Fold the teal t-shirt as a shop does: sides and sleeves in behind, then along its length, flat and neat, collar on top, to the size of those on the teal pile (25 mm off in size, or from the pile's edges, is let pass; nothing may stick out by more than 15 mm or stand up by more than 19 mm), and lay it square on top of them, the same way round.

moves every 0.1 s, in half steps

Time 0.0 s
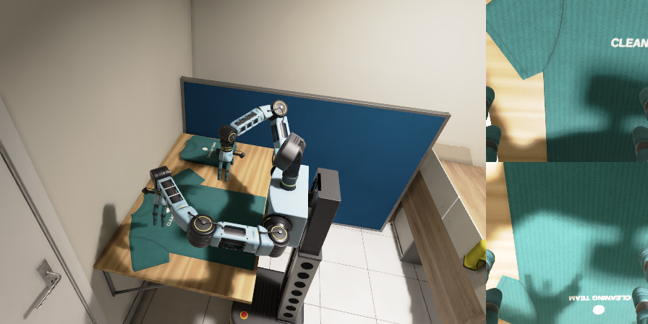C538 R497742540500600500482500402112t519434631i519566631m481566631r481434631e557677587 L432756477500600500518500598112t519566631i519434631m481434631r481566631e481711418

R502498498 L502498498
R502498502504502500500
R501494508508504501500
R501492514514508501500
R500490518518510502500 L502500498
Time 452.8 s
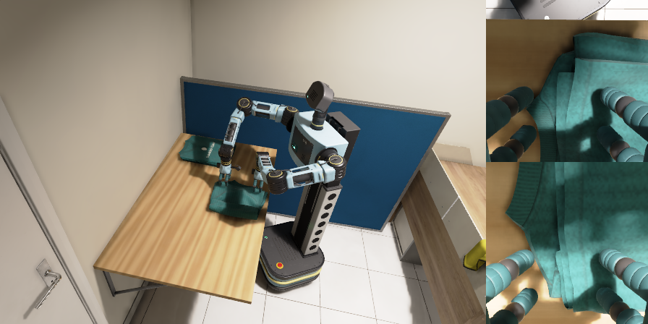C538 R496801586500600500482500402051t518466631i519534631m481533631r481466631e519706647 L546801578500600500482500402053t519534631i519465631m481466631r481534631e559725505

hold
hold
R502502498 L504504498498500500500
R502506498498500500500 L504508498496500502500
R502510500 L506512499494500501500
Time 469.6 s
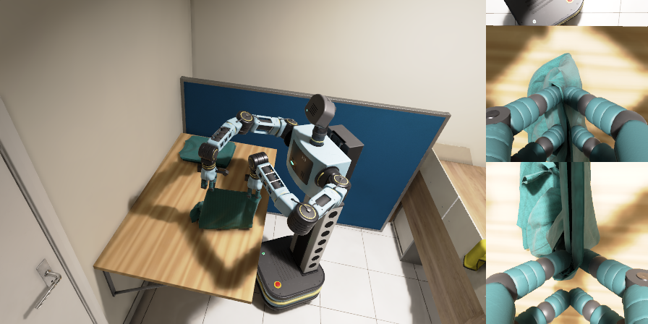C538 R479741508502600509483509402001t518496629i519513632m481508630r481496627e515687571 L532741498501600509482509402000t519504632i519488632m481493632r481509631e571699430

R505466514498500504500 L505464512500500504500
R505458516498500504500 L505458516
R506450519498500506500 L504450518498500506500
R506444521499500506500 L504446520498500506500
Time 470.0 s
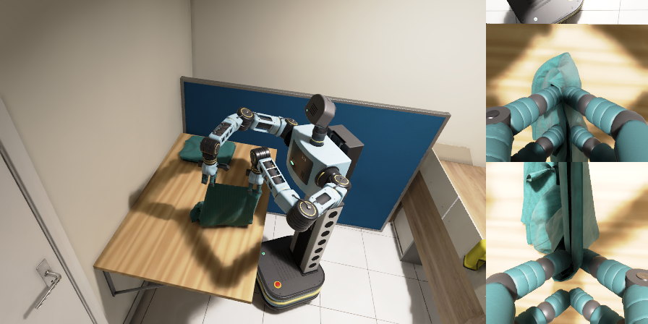C538 R479735510499600508482507402001t518496629i519513632m481508630r481496627e515684574 L532735500499600508482508402000t519504632i519488632m481493632r481509631e570696432

R506440523499500506500 L506440523498498506500
R506436525498500506500 L506436523499498506500
R506434525498500506500e510466521 L506432525499500506500e498446522
R506430525497500508500 L506430525497500508500e502440522
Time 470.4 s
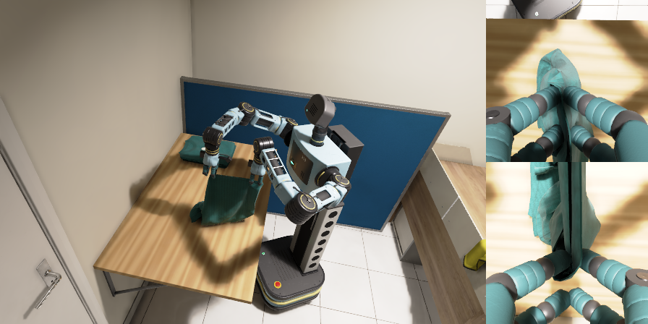C538 R480724514495600506482505402001t518496629i519513632m481508630r481496627e516679579 L532724504496600507482506402000t519504632i519489632m481493632r481509631e569689435

R508428525499500508500 L506428527497500508500e506436525
R508426527499500508500 L508428527497500508500e510434527
R508428527499500506500 L508428525499500508500e510440527
R506428525498500506500 L506428525499500508500e514440527
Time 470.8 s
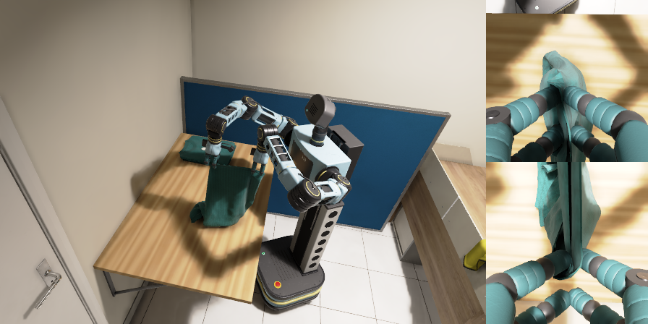C538 R481712518491599505482504402001t518496629i519513632m481508630r481496627e519673583 L533712508491599505482504402000t519504632i519489632m481493632r481509631e570678439

R506430525498500506500 L506430525499500508500e516442529
R506432525497500508500 L506432525497500508500e513448531
R506436523499500508500 L506436523e512456529
R506440521499500506500 L506440521498500506500e514458529
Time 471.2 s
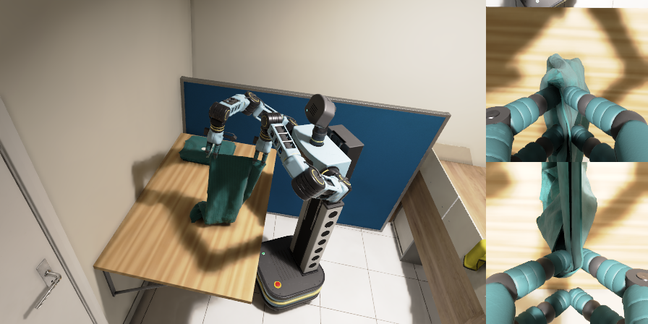C538 R481700522487599504482501402001t518496629i519513632m481508630r481496627e521668586 L534700512487599504482502402000t519504632i519489632m481493632r481509631e573668445

R506444519499500506500 L506446519499500506500e518458526
R507452517 L507450517499500506500e516464523
R505458516500500504500 L507458515499500506500
R505466512500500504500 L505464512
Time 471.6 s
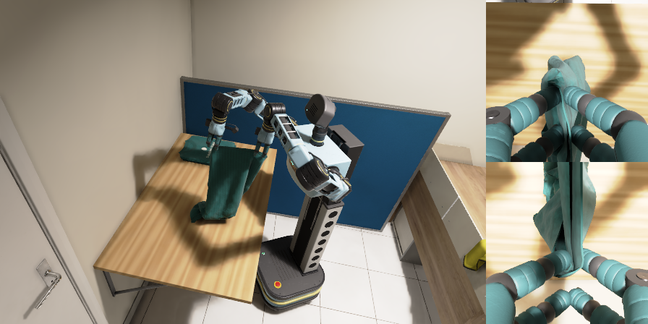C538 R482692525484599503482501402001t518496629i519513632m481508630r481496627e523665587 L534691515484599503482500402000t519504632i519489632m481493632r481509631e575662449

R503476508 L503478508
hold
hold
hold
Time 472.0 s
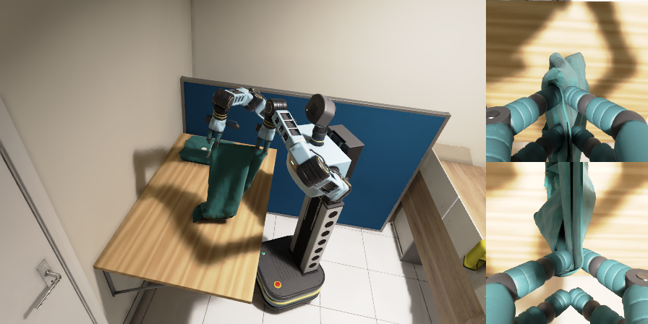C538 R482689526483598503482500402001t518496629i519513632m481508630r481496627e524664587 L534689516483599503482500402000t519504632i519489632m481493632r481509631e575661450

hold
L504498500
R504500500 L504496500
hold
hold
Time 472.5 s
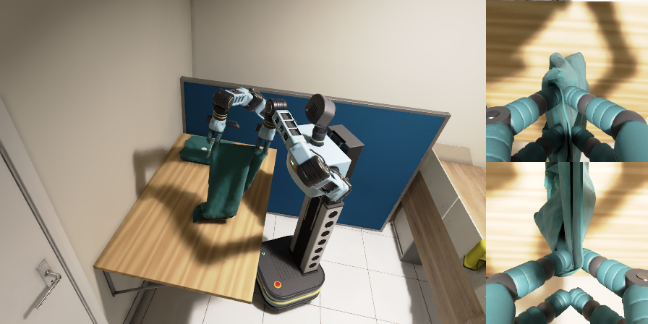C538 R482689526483598503482500402001t518496629i519513632m481508630r481496627e524664587 L534689516483599503482500402000t519504632i519489632m481493632r481509631e576661450

L504498498
hold
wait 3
R504494500 L502494502
R504486500e498490498 L502486502e500488502
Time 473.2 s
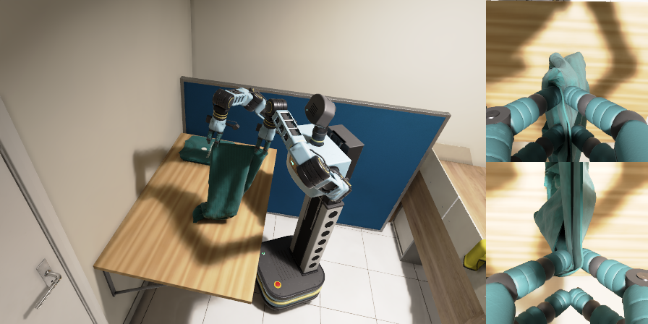C538 R482689526483598503482500402001t518496629i519513632m481508630r481496627e524664587 L534688516483599503482500402000t519504632i519489632m481493632r481509631e576661450

R504474500e498476498 L504474500e500474500
R502462500e498462500 L504462500e500462498
R502450500e500452498 L504450500e500452500
R504440500e501446494 L504440500e500446502
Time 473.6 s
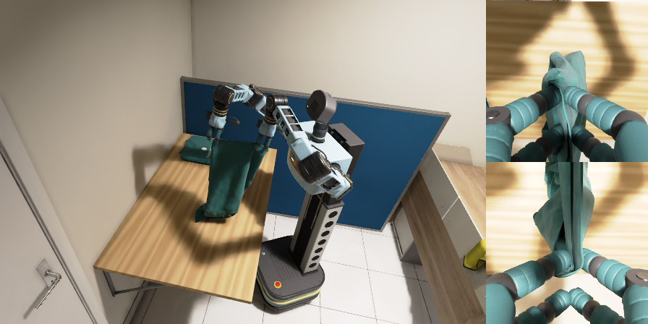C538 R482683526483598503482500402001t518496629i519513632m481508630r481496627e524658587 L534683516483599503482500402000t519504632i519489632m481493632r481509631e576655450

R504432500e503444492 L502432500e500444504
R504436500e501446494 L502436500e500446502
R502440500e501446494 L502438500e500446502
R502444500e500448496 L504442500e500446500
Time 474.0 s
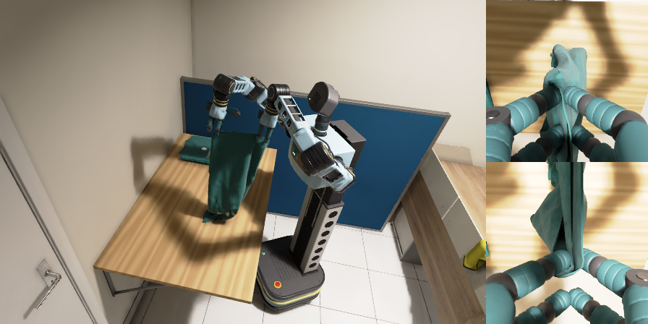C538 R482672526483598503482500402001t518496629i519513632m481508630r481496627e524648586 L534672516483599503482500402000t519504632i519489632m481493632r481509631e576645451

R502446500e498448498 L504446500e500448500
R504446500e498448498 L504448500e498448500
R504446500e498448498 L504446500e498448500
R504444500e500446498 L504444500e498448500
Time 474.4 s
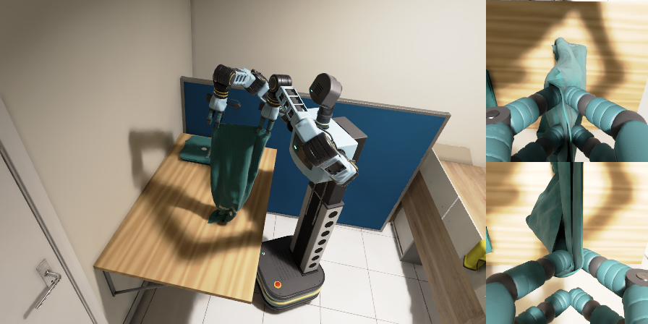C538 R482663526483598503482500402001t518496629i519513632m481508630r481496627e524639586 L534662516483599503482500402000t519504632i519489632m481493632r481509631e576636451

R504444500e500446496 L504442500e500446500
R504446500e500448498 L502446500e500448500
R502446500e498450498 L502448500e500448500
R502448500e498450498 L504448500e498448500
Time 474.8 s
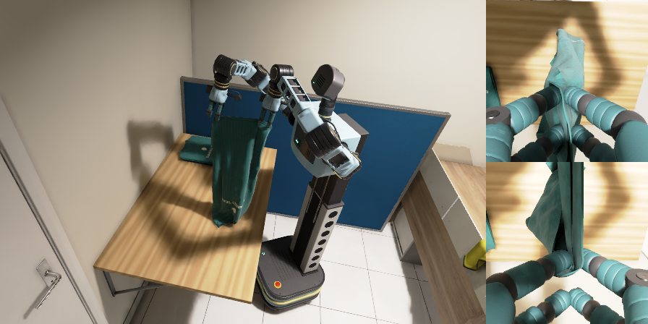C538 R482654526483598503482500402001t518496629i519513632m481508630r481496627e524630586 L534653516483599503482500402000t519504632i519489632m481493632r481509631e576626451

R502446500e498448498 L504446500e498448500
R504444500e500446498 L504444500e498448500
R504442502e500446498 L504442500e498446500
R504444502e500446498 L504444500e498446500
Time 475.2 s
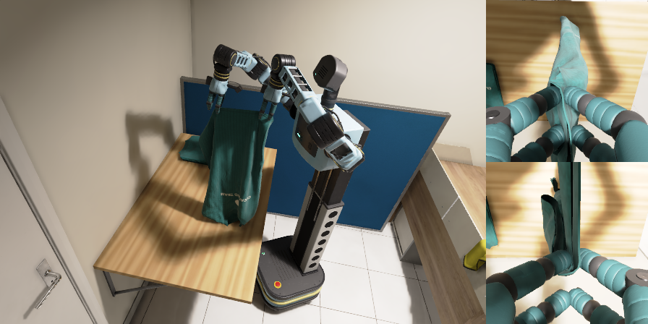C538 R482644526483598503482500402001t518496629i519513632m481508630r481496627e524621586 L534644516483599503482500402000t519504632i519489632m481493632r481509631e576617451

R504446500e498448498 L504446500e500446500
R504450500e498450500 L504450500e498448498
R504458500e496452504 L502458500e498452496
R502470500e496464504 L502470500e498468496
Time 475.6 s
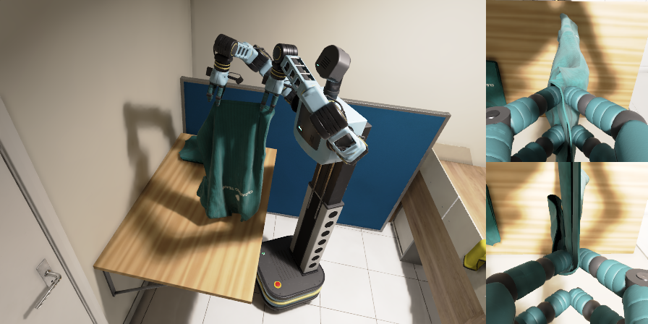C538 R482636526483598503482500402001t518496629i519513632m481508630r481496627e524611586 L534635516483599503482500402000t519504632i519489632m481493632r481509631e576608451

hold
hold
hold
hold
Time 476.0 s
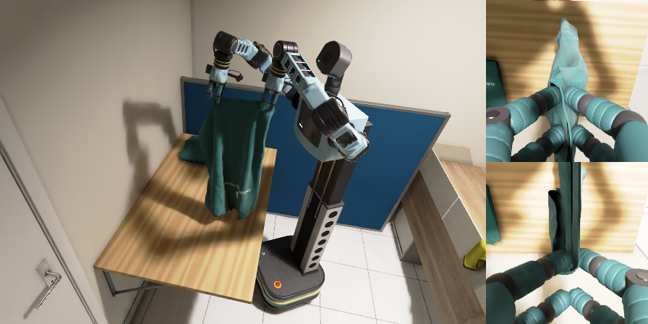C538 R482634526483598503482500402001t518496629i519513632m481508630r481496627e524609587 L534634516483599503482500402000t519504632i519489632m481493632r481509631e576606450

B499498500
B494489500
B487476500
B479464500
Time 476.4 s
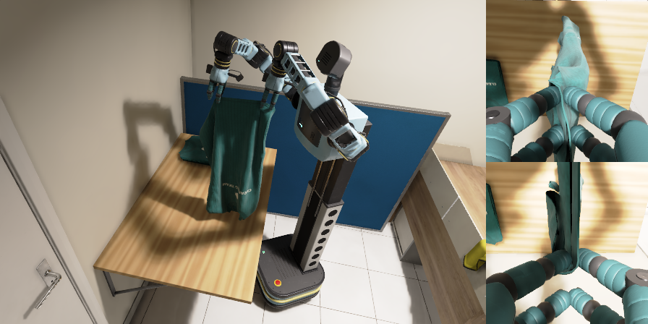C538 R482634528483598504482501402001t518496629i519513632m481508630r481496627e525609592 L535634518483599504482501402000t519504632i519489632m481493632r481509631e577606456

B474455499
B472449499
L505496512 B472449499
B475455500
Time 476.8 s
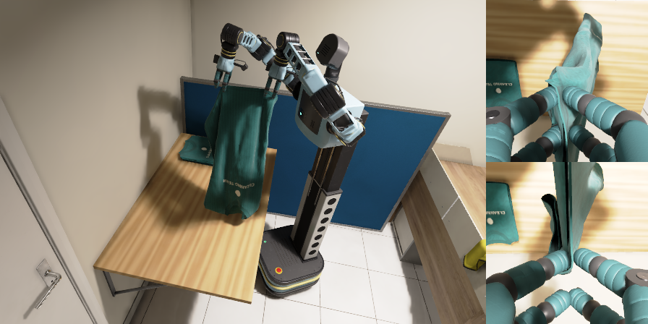C538 R487633556483598503482499402001t518496629i519513632m481508630r481496627e529609616 L540633547483599503482500402000t519504632i519489632m481493632r481509631e580605479

R499502484 B480464500
B487476500
hold
hold
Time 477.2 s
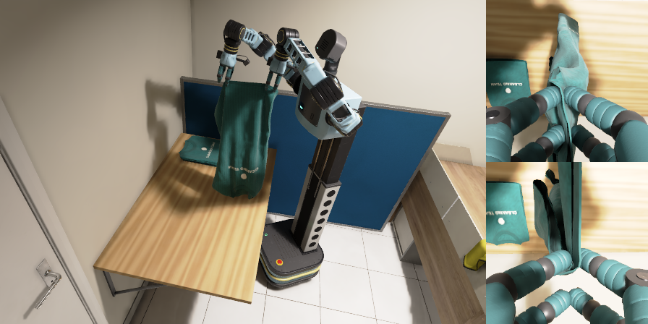C538 R489634568483599503482500402001t518496629i519513632m481508630r481496627e531609626 L541633558483599503482500402000t519504632i519489632m481493632r481509631e583606490

hold
hold
hold
hold
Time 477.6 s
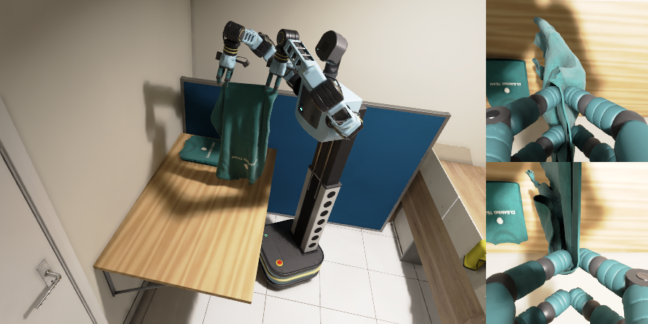C538 R488634565483598504482501402001t518496629i519513632m481508630r481496627e531609627 L541634555483599504482501402000t519504632i519489632m481493632r481509631e582605491

hold
hold
hold
hold
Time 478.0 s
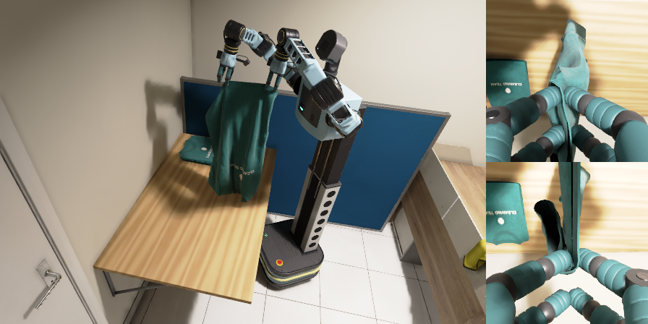C538 R488634567483598503482500402001t518496629i519513632m481508630r481496627e531609627 L541633557483599503482500402000t519504632i519489632m481493632r481509631e582606491

hold
hold
hold
hold
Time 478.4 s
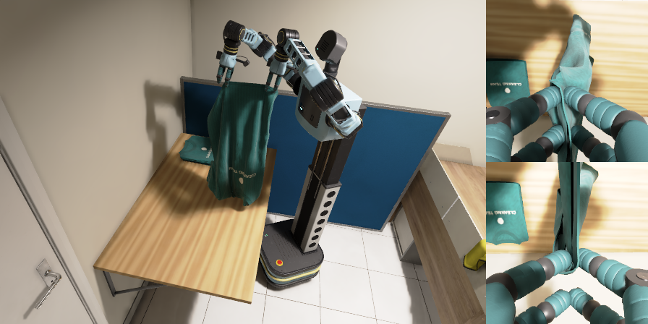C538 R488634566483598503482500402001t518496629i519513632m481508630r481496627e531609627 L541633556483599503482500402000t519504632i519489632m481493632r481509631e582605491

hold
hold
R502500498 L502500498
hold
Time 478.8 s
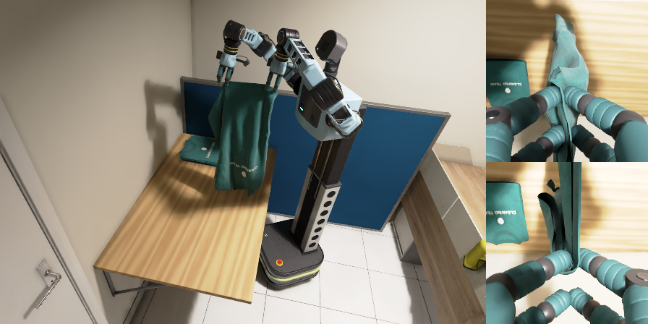C538 R488634566483598503482500402001t518496629i519513632m481508630r481496627e531609627 L541633557483599503482500402000t519504632i519489632m481493632r481509631e582606491

hold
hold
hold
hold
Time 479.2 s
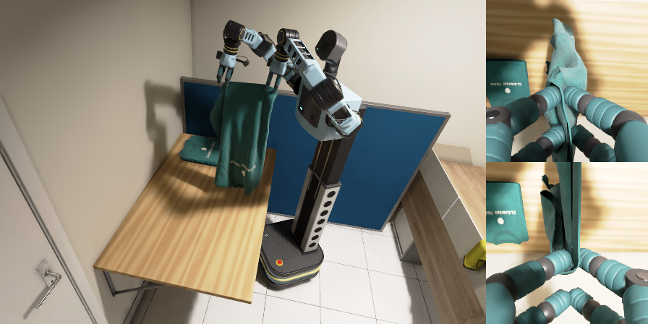C538 R488634566483598503482500402001t518496629i519513632m481508630r481496627e531609627 L541634557483599503482500402000t519504632i519489632m481493632r481509631e582606491

hold
hold
hold
hold
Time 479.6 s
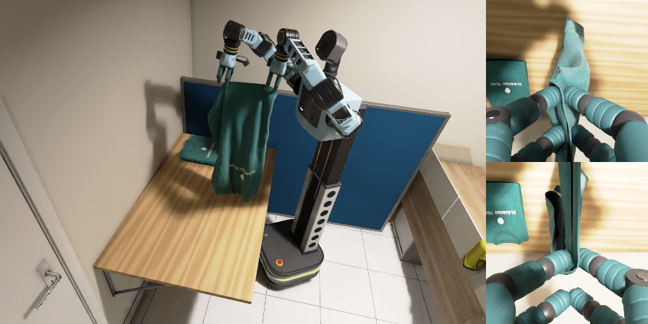C538 R488634566483598503482500402001t518496629i519513632m481508630r481496627e531609627 L541634556483599503482500402000t519504632i519489632m481493632r481509631e582606491

hold
hold
hold
hold
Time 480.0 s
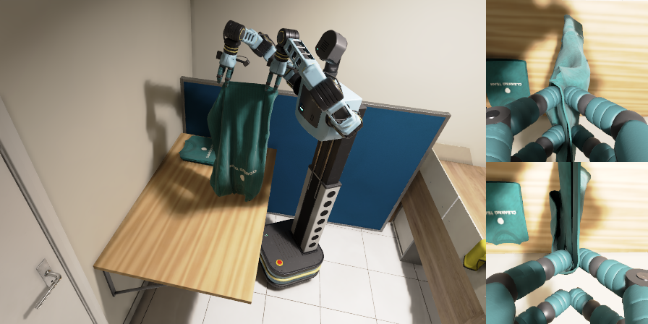C538 R488634566483598503482500402001t518496629i519513632m481508630r481496627e531609627 L541634557483599503482500402000t519504632i519489632m481493632r481509631e582606491

hold
hold
hold
hold
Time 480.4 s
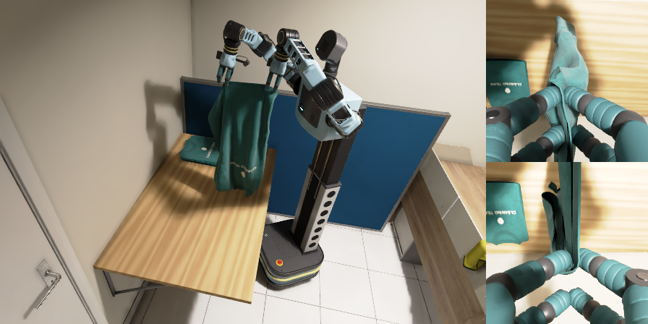C538 R488634566483598503482500402001t518496629i519513632m481508630r481496627e531609627 L541634557483599503482500402000t519504632i519489632m481493632r481509631e582606491

hold
hold
hold
hold
